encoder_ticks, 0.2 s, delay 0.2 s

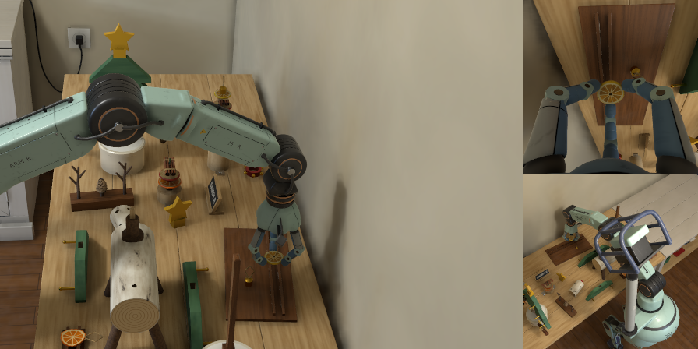R joints -5 49 60 -1 61 -137, 625 57 84, 1 0 -100, -79 61 0, 38, tips 0 -26 146, 23 13 146, -24 14 146. Torso joints 210. Base. Camera 312 -1148 1147, 18 80 -57, 98 -16 8
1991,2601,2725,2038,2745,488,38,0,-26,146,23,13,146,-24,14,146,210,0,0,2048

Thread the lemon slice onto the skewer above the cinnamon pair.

1904,2505,2835,2017,2735,635,22,0,-21,144,17,10,144,-17,10,144,210,0,0,2048
